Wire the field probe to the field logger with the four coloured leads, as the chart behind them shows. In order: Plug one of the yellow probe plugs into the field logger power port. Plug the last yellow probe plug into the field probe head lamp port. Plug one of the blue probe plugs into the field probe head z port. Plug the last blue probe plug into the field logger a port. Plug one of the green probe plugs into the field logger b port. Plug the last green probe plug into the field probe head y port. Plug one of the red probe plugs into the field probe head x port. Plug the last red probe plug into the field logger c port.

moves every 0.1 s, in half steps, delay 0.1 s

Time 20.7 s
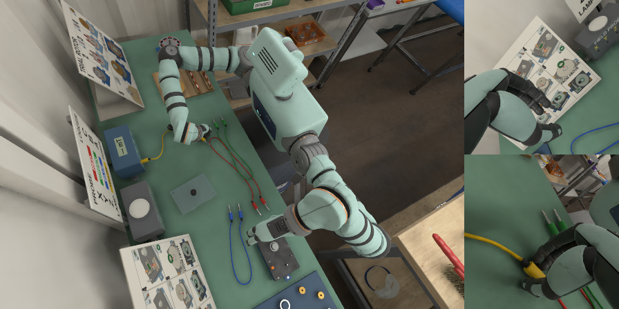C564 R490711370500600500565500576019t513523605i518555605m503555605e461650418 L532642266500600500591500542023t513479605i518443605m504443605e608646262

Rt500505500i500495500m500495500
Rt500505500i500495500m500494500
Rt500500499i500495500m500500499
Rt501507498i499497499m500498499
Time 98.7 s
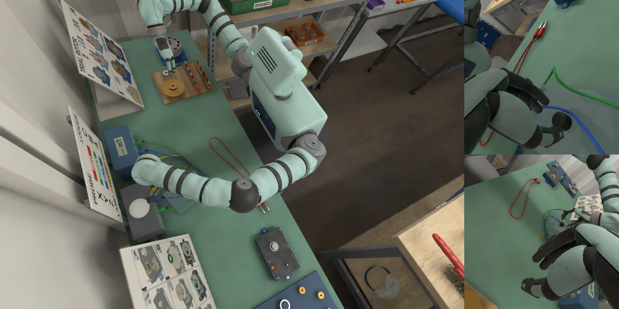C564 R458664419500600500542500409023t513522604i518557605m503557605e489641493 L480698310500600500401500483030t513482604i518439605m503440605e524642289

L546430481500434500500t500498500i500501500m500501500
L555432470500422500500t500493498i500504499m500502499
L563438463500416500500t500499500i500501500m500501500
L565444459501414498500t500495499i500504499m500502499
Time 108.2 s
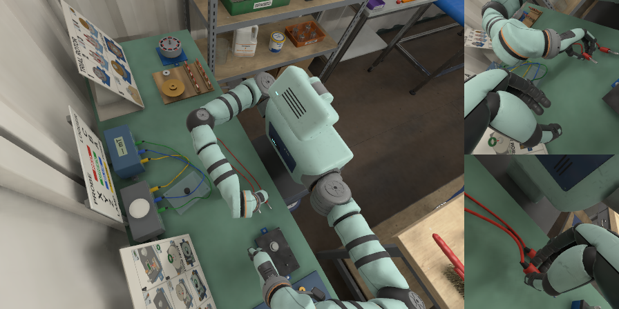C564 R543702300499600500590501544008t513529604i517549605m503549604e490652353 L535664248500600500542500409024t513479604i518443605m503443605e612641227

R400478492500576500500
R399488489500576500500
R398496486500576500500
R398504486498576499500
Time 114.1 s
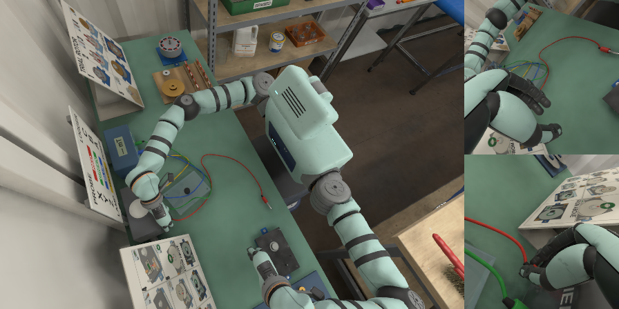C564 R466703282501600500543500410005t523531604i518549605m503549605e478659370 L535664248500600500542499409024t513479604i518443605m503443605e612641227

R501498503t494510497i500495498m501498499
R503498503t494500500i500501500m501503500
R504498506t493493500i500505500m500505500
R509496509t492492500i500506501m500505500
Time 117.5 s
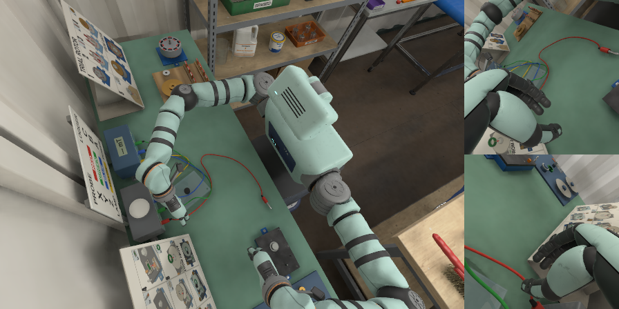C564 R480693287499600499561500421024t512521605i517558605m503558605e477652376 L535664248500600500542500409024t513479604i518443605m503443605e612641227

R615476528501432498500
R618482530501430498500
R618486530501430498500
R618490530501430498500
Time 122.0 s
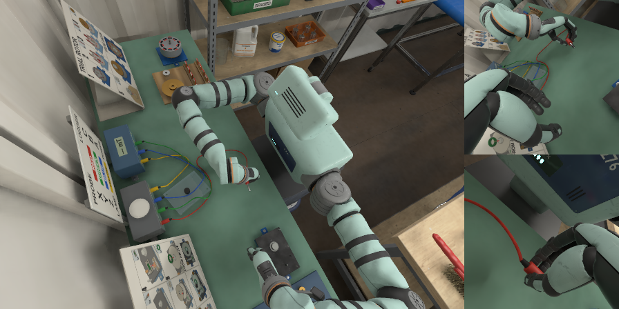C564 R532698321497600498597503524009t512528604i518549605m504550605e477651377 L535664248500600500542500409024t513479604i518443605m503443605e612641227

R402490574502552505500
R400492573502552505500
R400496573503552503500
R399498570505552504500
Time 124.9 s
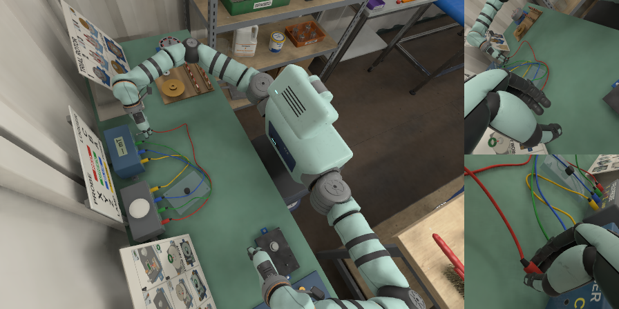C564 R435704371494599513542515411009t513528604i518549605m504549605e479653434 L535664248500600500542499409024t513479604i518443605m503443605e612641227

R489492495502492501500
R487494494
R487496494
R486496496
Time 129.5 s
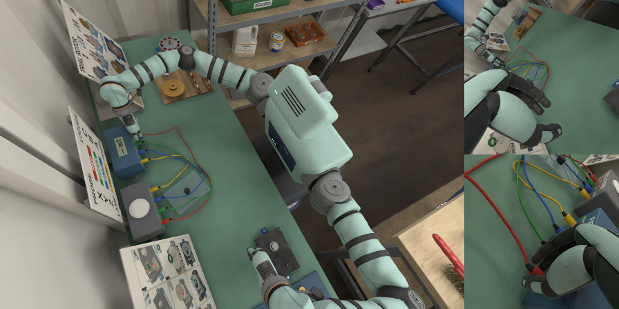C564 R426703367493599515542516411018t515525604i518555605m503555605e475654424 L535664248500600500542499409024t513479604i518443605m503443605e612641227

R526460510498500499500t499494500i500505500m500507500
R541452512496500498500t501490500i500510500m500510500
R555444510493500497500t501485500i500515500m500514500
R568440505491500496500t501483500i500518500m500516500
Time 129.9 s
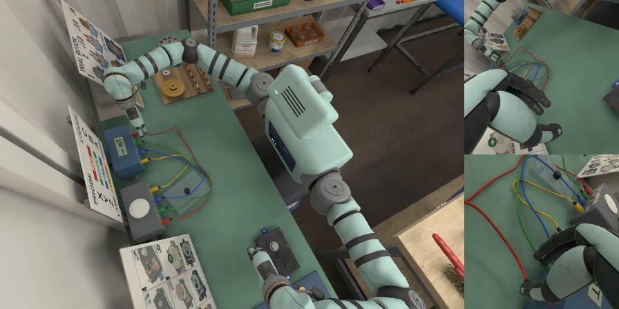C564 R433694369494599513542514410037t512515605i518564605m503565605e478650430 L535664248500600500542500409024t513479604i518443605m503443605e612641227

R579438501492500494500t500487500m500512500
R585440497490500493500
R584446494490500493500
R578454492492500494500
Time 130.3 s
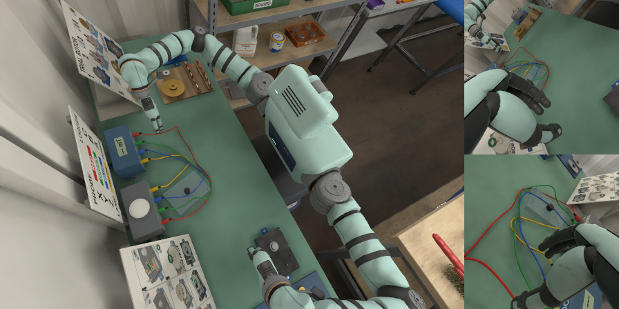C564 R448682369496600507542508410066t513500605i518579605m503578605e484646441 L535664249500600500542500409024t513479604i518443605m503443605e612641227

R568462491492500494500
R559466492494500495500
R550472492
R538478493
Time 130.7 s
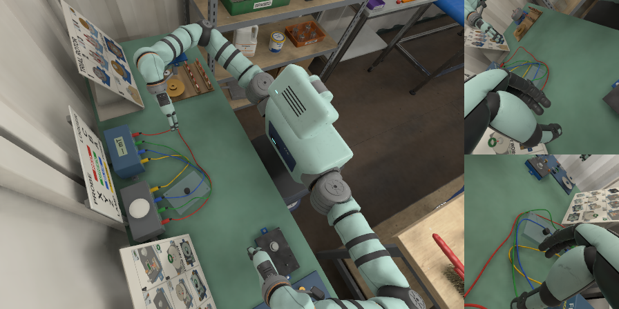C564 R464673367499600501542502409067t512499605i518579605m503579605e489643447 L535664249500600500542499409024t513479604i518443605m503443605e612641227

R521488497
R509494500498500499500
hold
hold
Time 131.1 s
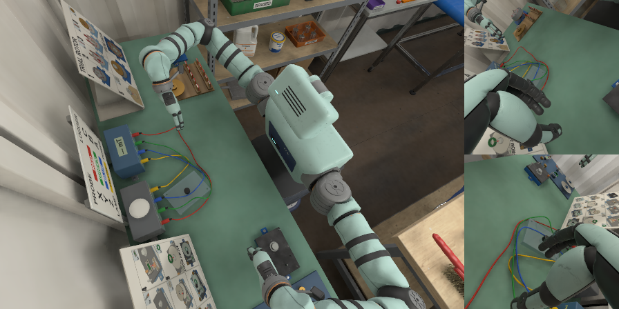C564 R468671366500600501542501409067t512499605i518579605m503579605e491642448 L535664248500600500542499409024t513479604i518443605m503443605e612641227

hold
hold
hold
hold
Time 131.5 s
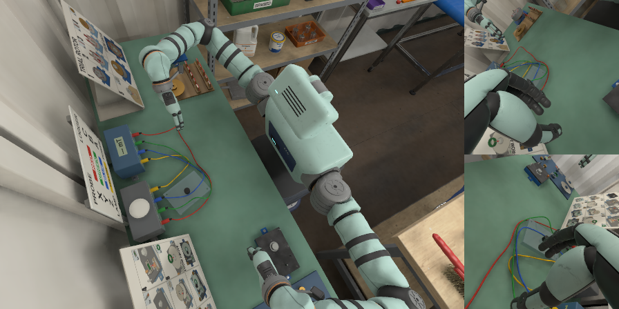C564 R468671366500600501542501409067t512499605i518579605m503579605e491642448 L535664249500600500542499409024t513479604i518443605m503443605e612641227

hold
hold
hold
hold
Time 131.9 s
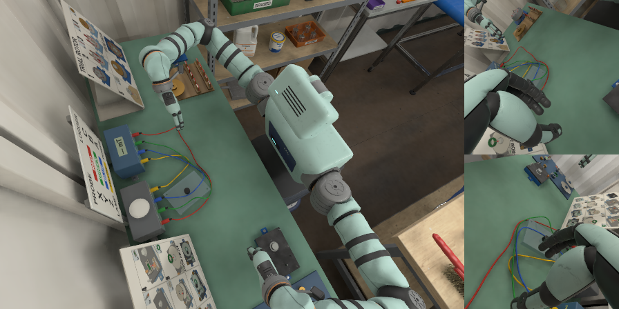C564 R468672366500600501542501409067t512499605i518579605m503579605e491642448 L535664248500600500542499409024t513479604i518443605m503443605e612641227

done
